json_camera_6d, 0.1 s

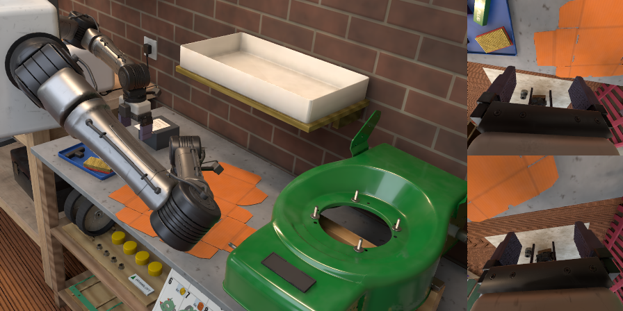R -130 138 1330, -7 87 49, 72 39 -57, 94. L -305 -82 1599, -7 87 49, 72 39 -57, 94. Base. Camera 960, 8 -87 -49
{"right": {"position": [-0.130, 0.138, 1.330], "rotation": [0.690, -0.314, 0.652, 0.720, 0.389, -0.575], "gripper": 0.094}, "left": {"position": [-0.305, -0.082, 1.599], "rotation": [0.691, -0.312, 0.652, 0.719, 0.390, -0.575], "gripper": 0.094}, "base": [0.000, 0.000, 0.000]}

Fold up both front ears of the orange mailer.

{"right": {"position": [-0.123, 0.145, 1.335], "rotation": [0.678, -0.321, 0.662, 0.732, 0.384, -0.563], "gripper": 0.054}, "left": {"position": [-0.309, -0.068, 1.596], "rotation": [0.678, -0.319, 0.662, 0.731, 0.385, -0.563], "gripper": 0.054}, "base": [0.000, 0.000, 0.000]}
